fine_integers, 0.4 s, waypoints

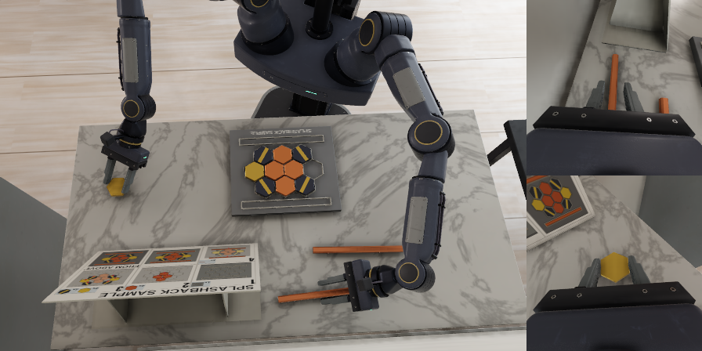R 697 -308 45, 79 -4 -62, -5 -100 0, 49. L 732 309 54, 40 -67 -62, -86 -52 0, 33. Base. Camera 897 208 1091, -34 -15 -93, -41 91 1
69665,-30826,4452,28021,-704,13632,4868,73160,30855,5378,21719,-12263,10508,3350,0,0,0

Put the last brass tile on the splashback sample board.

66749,-25870,9922,28292,187,13750,3870,73131,30904,5392,21721,-12265,10511,3350,-2,9,-2
